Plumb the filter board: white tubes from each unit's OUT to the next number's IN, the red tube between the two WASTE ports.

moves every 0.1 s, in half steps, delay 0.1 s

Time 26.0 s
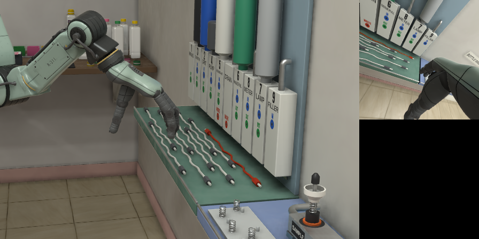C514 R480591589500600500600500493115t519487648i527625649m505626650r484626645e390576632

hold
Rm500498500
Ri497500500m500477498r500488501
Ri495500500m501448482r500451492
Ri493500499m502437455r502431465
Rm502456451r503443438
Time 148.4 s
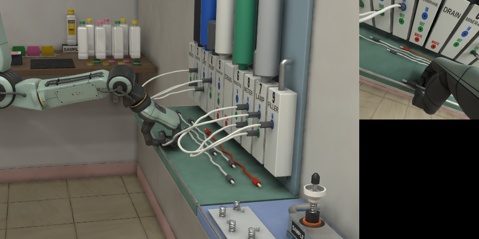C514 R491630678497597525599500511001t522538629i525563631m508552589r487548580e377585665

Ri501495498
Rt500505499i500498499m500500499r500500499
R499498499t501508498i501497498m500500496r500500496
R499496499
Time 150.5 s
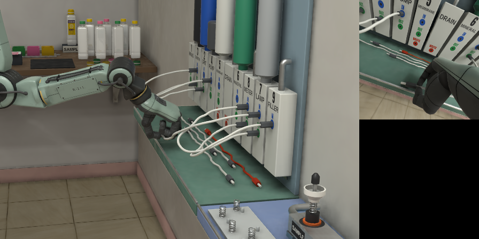C514 R491623678499597526600499508000t522541629i525562631m508554578r487550570e378585665

R514468489499540490500
R523468481499548490500
R530474477499550490500t501506497i501495497r500501499
R536478474499552487500t501507497m500500499r500501498
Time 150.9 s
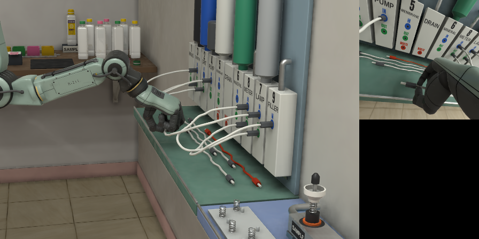C514 R495618674512596524598493479000t522541629i525562631m508554578r487550570e375586666

R536478474499552487500t501508497i501494497m500500498
R536478474497550489500i501493496
R539478474497552489500t501509496
R539480474497552489500r500501499
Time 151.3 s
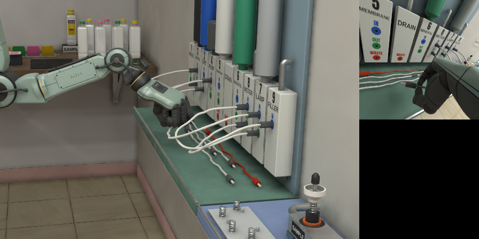C514 R505612667530594514578484440000t522541629i525562630m508554576r487551568e379585668

R539482474497552489500
R539482474499552487500
R540480476499552487500
R540480476499552490500
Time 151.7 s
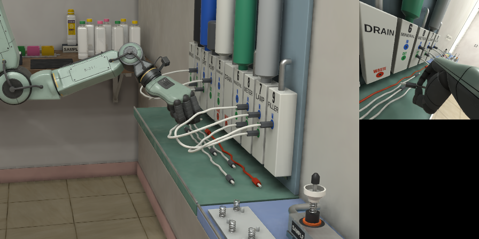C514 R513608662540591501551478417000t522542629i525562630m508554576r487552567e390582672

R542482480499552490500
R543486487499550490500
R543490493499544490500
R531494498499528493500
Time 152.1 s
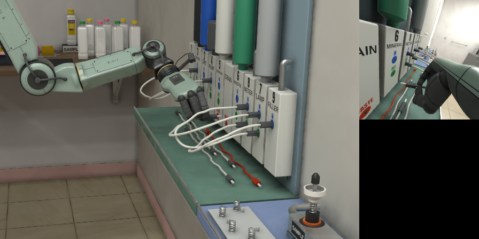C514 R523605657545588484515475404000t522542629i525562630m508554576r487552567e407575677

R516496502499512499500
R504498502500504500500
Rt500506497i501494497m500501499
Rt501504498i501496498
